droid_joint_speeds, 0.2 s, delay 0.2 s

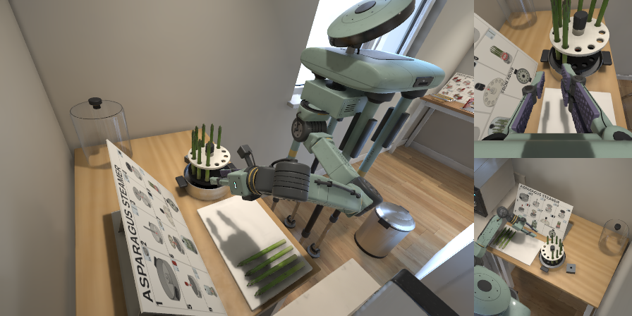R joints -78 82 62 89 -130 -90 -117, 705 144 1011, 20 -79 -58, -98 -17 -11, 27. Torso joints 605. Base. Camera 925 543 1423, -45 -67 -59, -87 47 12

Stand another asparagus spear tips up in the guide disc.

[0.22, 0.23, -0.10, -0.23, 0.38, -0.44, 1.77, 0.77, -0.064, 0.000, 0.000, 0.00]
